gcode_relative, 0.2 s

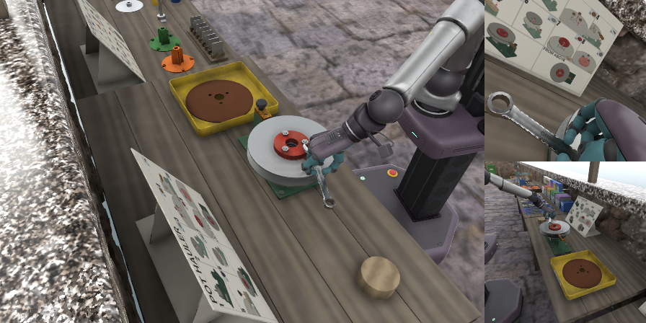R 574 269 916, 9 -3 -100, 99 -6 9, 5, tips 18 33 106, 18 60 108, 6 44 66, -10 42 59, -21 41 53. Base. Camera 916 874 1674, -16 -66 -73, -98 22 1

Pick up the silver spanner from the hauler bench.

G91 G1 X0.7 Y-2.1 Z-2.1 A0.9 B2.3 C0.5 S0.0
